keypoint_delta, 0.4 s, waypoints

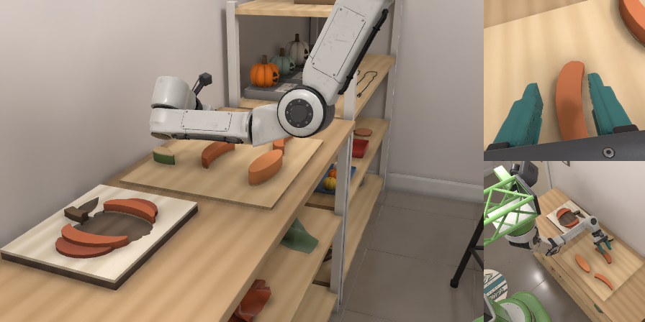R -85 452 1280, 37 62 69, 88 0 -47, 50. Base. Camera 540, -1 39 92, 100 2 0

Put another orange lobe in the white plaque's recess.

R499525499499500500499500501 B500500500
